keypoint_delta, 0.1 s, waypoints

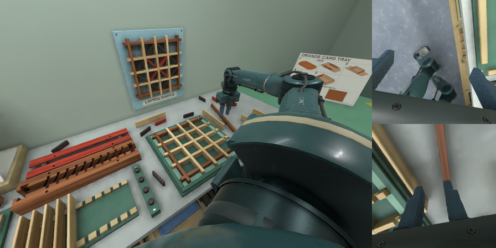R 210 420 635, -1 100 -1, 94 1 34, 28. L -463 346 -204, 0 100 0, -11 0 99, 110. Base. Head -50 38. Camera 493, 0 62 79, 100 0 0

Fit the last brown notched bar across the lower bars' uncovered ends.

R519518529502501503502499501 L501499499500501502500501502 B500500500 E503500
